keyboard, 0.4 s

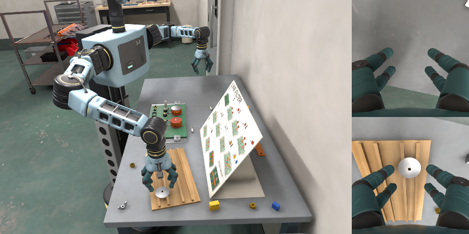R -91 645 614, 0 100 0, -98 0 -18, 52, tips 19 -34 131, 19 34 131, -19 34 131, -19 -34 131. L 127 563 1440, 0 100 0, -95 0 -31, 56, tips 18 36 131, 19 -36 131, -19 -36 131, -19 35 131. Base. Camera 713, -3 53 85, 100 6 0

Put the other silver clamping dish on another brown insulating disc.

R> d2 f26
